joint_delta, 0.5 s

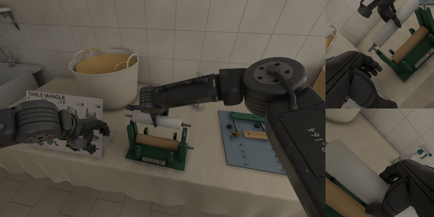R joints 106 10 -118 87 68 -71 100, 590 -13 227, -1 -3 -100, 96 -28 0, 40, tips 13 12 105, 19 64 105, 3 65 105, -11 66 102, -23 64 92. L joints 113 65 -111 133 68 -57 52, 449 180 279, 0 0 -100, -92 40 0, 61, tips 13 -2 104, 18 -76 106, 4 -76 106, -10 -77 103, -23 -78 91. Torso joints 743. Base. Camera 140 -3 660, 77 -6 -63, -7 -100 0

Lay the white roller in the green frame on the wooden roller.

R463479485475471512526485t504545482i499478493m501485496r501494499l501497500 L502507501504502500495500t500501500r500499500l500500500 B500500500
